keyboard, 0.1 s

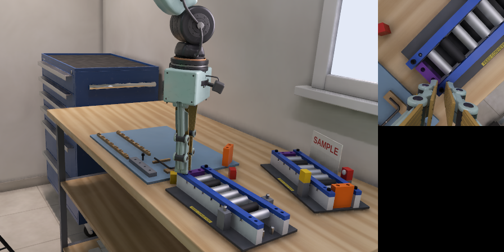R 7 351 890, 0 100 0, -33 0 -94, 15. Base. Camera 429, 2 27 96, 100 -6 0

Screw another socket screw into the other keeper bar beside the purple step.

> f1 q9
